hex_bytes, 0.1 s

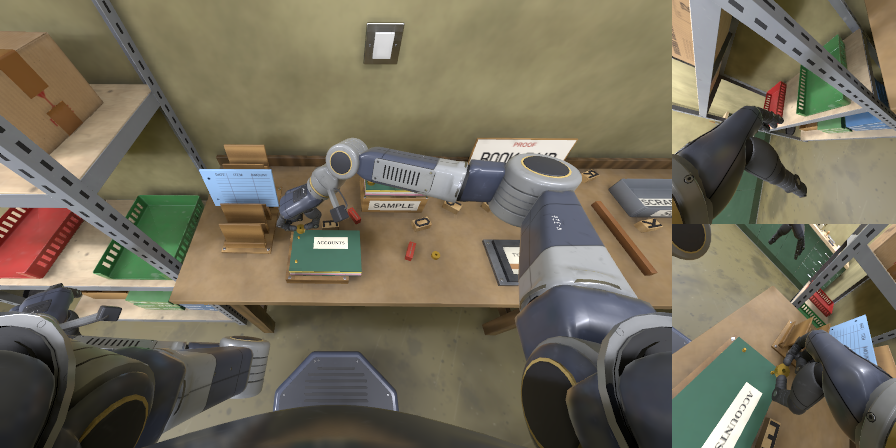R -89 528 339, -1 100 0, -99 -1 -11, 8, tips 18 30 107, 18 61 109, 6 45 63, -10 42 56, -22 42 51. L -542 543 123, -34 94 -7, 51 13 -85, 96, tips 15 12 123, 21 -106 124, 4 -106 125, -13 -107 122, -28 -104 102. Base. Head 0 56. Camera 627, 0 83 56, 100 0 0

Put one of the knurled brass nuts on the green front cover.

7F981881D80680F7F0FFF800800800800800800800800800800800800800800800800800800800800800000800800800800800800800800800800800800800800800800800800800800
